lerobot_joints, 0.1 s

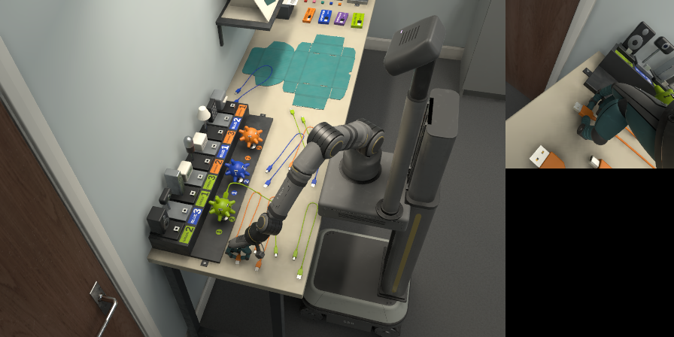R joints -61 46 -5 94 -64 26 119, 398 410 0, 0 16 -99, 100 -1 -1, 5, tips 15 26 90, 17 50 92, 5 37 58. Torso joints 576. Base. Camera 19 1190 1491, 23 -60 -77, -96 -28 -7
{"j1.pos": -61.4, "j2.pos": 46.3, "j3.pos": -4.8, "j4.pos": 94.4, "j5.pos": -64.1, "j6.pos": 26.1, "j7.pos": 118.7, "grip.pos": 6, "thumb_x.pos": 14.8, "thumb_y.pos": 26.1, "thumb_z.pos": 90.1, "index_x.pos": 17.3, "index_y.pos": 50.0, "index_z.pos": 91.7, "middle_x.pos": 5.2, "middle_y.pos": 36.5, "middle_z.pos": 57.8, "t1.pos": 575.6, "forward.pos": 0.0, "left.pos": 0.0, "turn_left.pos": 0.0}

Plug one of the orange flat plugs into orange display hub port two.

{"j1.pos": -59.7, "j2.pos": 42.2, "j3.pos": -2.6, "j4.pos": 95.5, "j5.pos": -61.3, "j6.pos": 28.4, "j7.pos": 114.0, "grip.pos": 0, "thumb_x.pos": 14.8, "thumb_y.pos": 30.1, "thumb_z.pos": 88.1, "index_x.pos": 16.3, "index_y.pos": 45.0, "index_z.pos": 88.7, "middle_x.pos": 5.2, "middle_y.pos": 36.5, "middle_z.pos": 55.7, "t1.pos": 575.8, "forward.pos": 0.0, "left.pos": 0.0, "turn_left.pos": 0.0}
